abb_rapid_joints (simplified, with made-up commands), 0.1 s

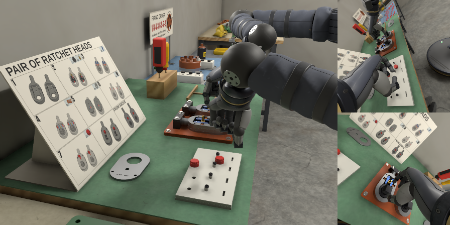R joints 87 38 -90 126 51 -98 102, 476 -118 90, 0 0 -100, 96 -28 0, 23, tips 15 21 124, 15 74 125, 6 43 74, -10 41 66, -22 39 59. L joints 73 49 -67 96 109 -78 -52, 501 160 103, -1 0 -100, 10 100 0, 5, tips 18 -33 106, 18 -62 108, 7 -44 74, -10 -40 66, -22 -39 59. Torso joints 680. Base. Camera 681 778 422, -6 -93 -37, -100 6 0
T_ROB_R: MoveAbsJ [87.4,38.0,-90.2,126.1,51.2,-98.3,101.5], v10, fine, tool0;
T_ROB_R: g_MoveTo 23.1;
T_ROB_R: Set_thumb [14.8,20.6,124.2];
T_ROB_R: Set_index [15.3,73.8,125.0];
T_ROB_R: Set_middle [6.3,43.5,74.5];
T_ROB_R: Set_ring [-9.6,40.5,66.2];
T_ROB_R: Set_little [-21.6,39.5,59.3];
T_ROB_L: MoveAbsJ [73.3,48.7,-66.9,95.9,109.1,-77.9,-51.7], v10, fine, tool0;
T_ROB_L: g_MoveTo 4.6;
T_ROB_L: Set_thumb [18.0,-33.1,106.4];
T_ROB_L: Set_index [17.8,-61.7,108.3];
T_ROB_L: Set_middle [6.7,-43.7,73.9];
T_ROB_L: Set_ring [-9.6,-40.4,66.0];
T_ROB_L: Set_little [-21.7,-39.4,59.1];
Set_torso [679.5];
Set_base [0.0,0.0,0.0];

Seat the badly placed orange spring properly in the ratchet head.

T_ROB_R: MoveAbsJ [86.5,38.0,-90.9,126.0,49.9,-97.6,101.6], v40, fine, tool0;
T_ROB_R: g_MoveTo 23.3;
T_ROB_R: Set_thumb [14.8,20.7,124.0];
T_ROB_R: Set_middle [6.2,43.5,74.6];
T_ROB_R: Set_ring [-9.6,40.7,66.2];
T_ROB_R: Set_little [-21.4,39.5,58.8];
T_ROB_L: g_MoveTo 4.9;
T_ROB_L: Set_thumb [17.9,-32.2,106.6];
T_ROB_L: Set_index [17.7,-61.7,108.3];
T_ROB_L: Set_middle [6.7,-43.7,74.1];
T_ROB_L: Set_ring [-9.6,-40.4,66.1];
T_ROB_L: Set_little [-21.5,-39.1,59.0];
